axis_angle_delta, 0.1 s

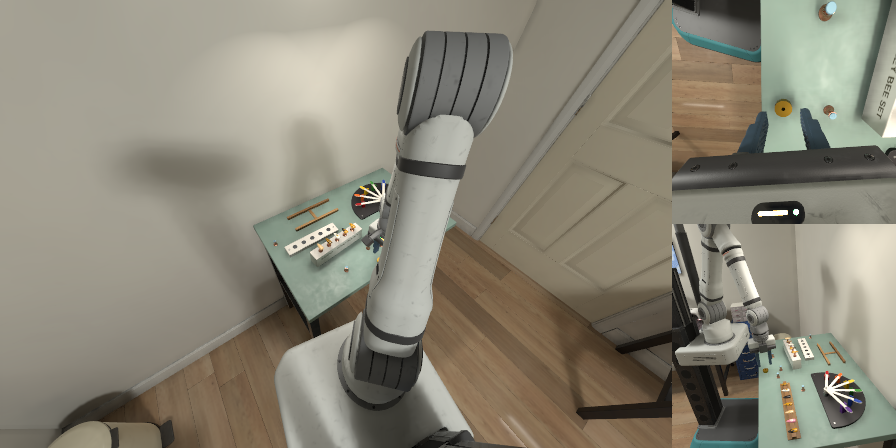R 337 -190 51, 0 0 -100, 94 35 0, 40. Camera -5 120 706, 60 -25 -76, -39 -92 0

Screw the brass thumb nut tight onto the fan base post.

position: 0.0 0.0 -0.5
